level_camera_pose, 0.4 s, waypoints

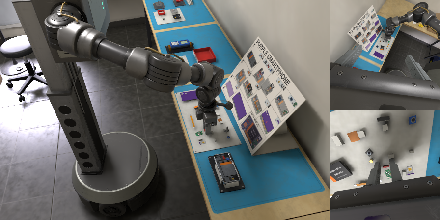R 109 945 860, -1 100 0, 18 0 -98, 24. L -48 355 1234, 37 66 -65, -89 6 -45, 110. Base. Camera 958, -5 69 72, 100 7 0
R527736465499600500518500402024 L488589558537566435411506455110 B500500500

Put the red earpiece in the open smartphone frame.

R527736465499600500518500402014
